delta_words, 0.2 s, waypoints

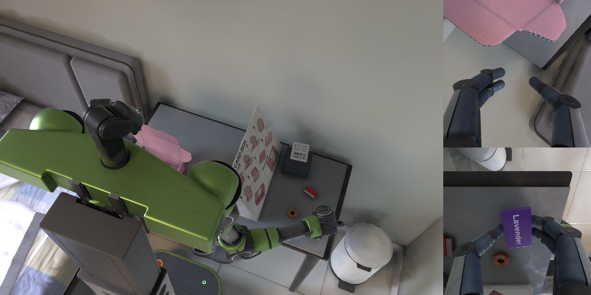R 418 1584 632, 0 100 0, -29 0 -96, 40, tips 0 -28 145, 12 29 147, -12 29 146. L -371 1373 1077, 61 65 45, -79 55 27, 40, tips 0 29 145, 12 -28 147, -12 -28 146. Base. Camera 1633, 1 84 55, 100 -1 0

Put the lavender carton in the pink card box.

R up 30 tipaway 0 close 15t500511497i500490498m500490498 L close 1t500500500i500501500m500500500 B500500500
